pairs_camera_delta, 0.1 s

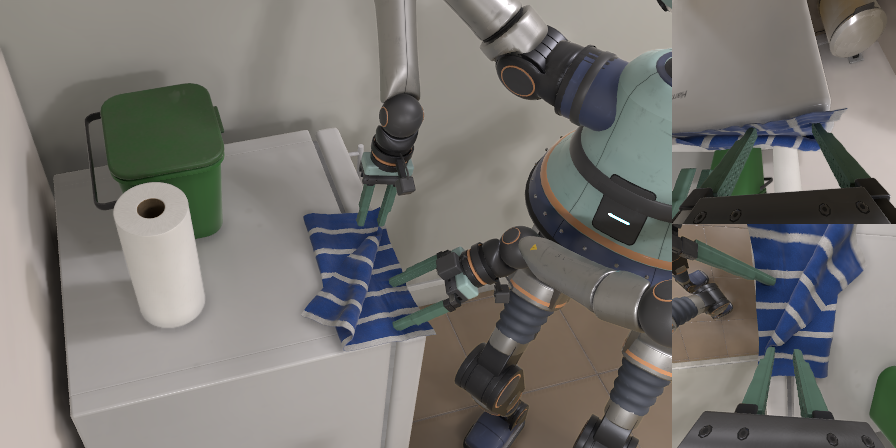R 63 -10 1427, -18 70 69, -97 -1 -24, 26. L 106 132 1368, -80 42 43, 2 74 -67, 80. Camera 1113, 1 -67 -74

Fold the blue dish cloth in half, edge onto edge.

R: position x=-16 y=+15 z=-14 rotation rx=-0.1 ry=+6.9 rz=+4.6 | L: position x=+0 y=+2 z=+1 rotation rx=+0.2 ry=+0.1 rz=-0.3
